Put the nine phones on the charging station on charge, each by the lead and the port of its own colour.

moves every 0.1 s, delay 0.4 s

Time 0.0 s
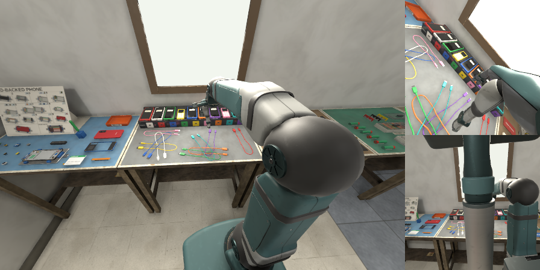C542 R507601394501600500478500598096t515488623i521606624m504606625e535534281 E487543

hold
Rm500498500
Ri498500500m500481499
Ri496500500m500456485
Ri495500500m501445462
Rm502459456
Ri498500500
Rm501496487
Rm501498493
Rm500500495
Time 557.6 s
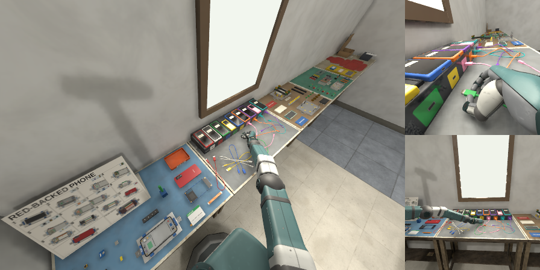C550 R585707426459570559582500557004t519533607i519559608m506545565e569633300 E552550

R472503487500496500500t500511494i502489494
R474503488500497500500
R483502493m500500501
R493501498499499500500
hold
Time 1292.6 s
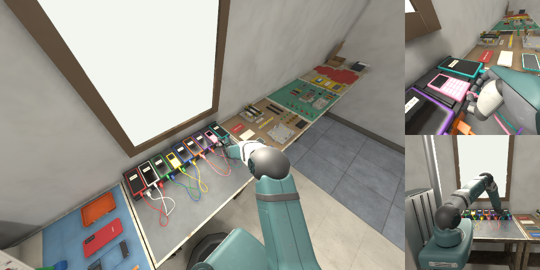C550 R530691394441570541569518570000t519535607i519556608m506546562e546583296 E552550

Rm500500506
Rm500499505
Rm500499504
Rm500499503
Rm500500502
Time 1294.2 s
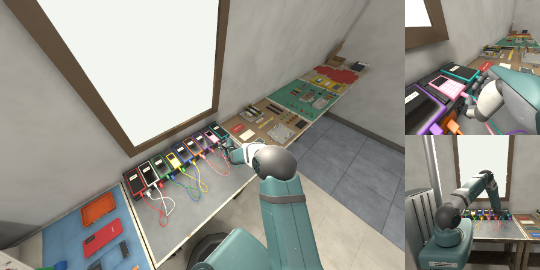C550 R536684386449575542562498578014t518527607i517567608m506544574e549574291 E552550

R504492483492489488500
R504493483493488488500
R505493484494488488500
R505493485494488488500
R504493485495487489500
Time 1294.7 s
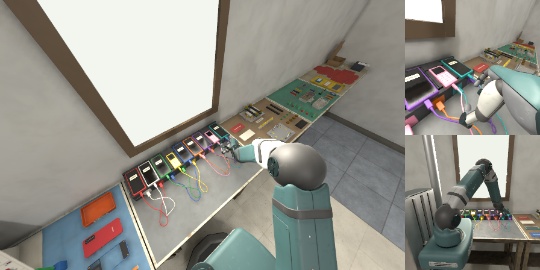C550 R540678375462590523548498588032t516514609i516579609m506544574e550562284 E552550

R503494487496488490500
R502496492498492493500
hold
hold
R500500500
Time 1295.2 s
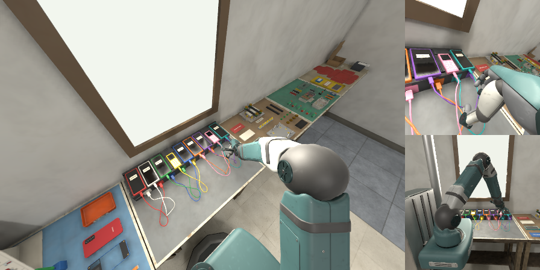C550 R543675367477597508529499596032t516514609i516579609m506544574e551557278 E552550

hold
hold
hold
hold
hold
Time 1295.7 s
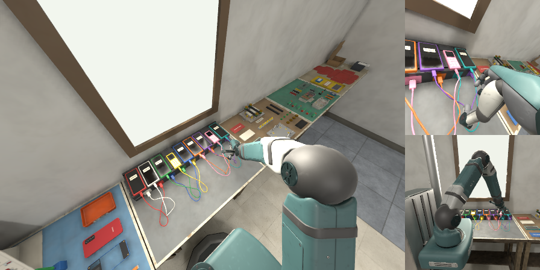C550 R543675366480598506524499597032t516514609i516579609m506544574e551556278 E552550

hold
hold
hold
hold
hold
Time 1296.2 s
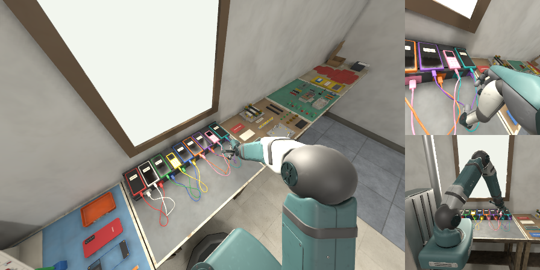C550 R543675366480598506525499597032t516514609i516579609m506544574e551556278 E552550

done
